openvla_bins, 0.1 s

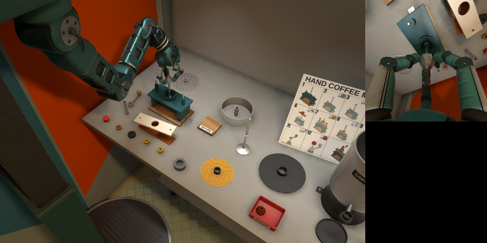R -57 -181 1258, 2 66 75, -99 -8 10, 29, tips 0 -21 152, 21 12 152, -20 11 152. Base. Camera 1774, -2 -66 -75

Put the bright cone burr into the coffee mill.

128 132 133 128 128 128 24 128 128 128 128 128 128 128 128 128 128 128 128
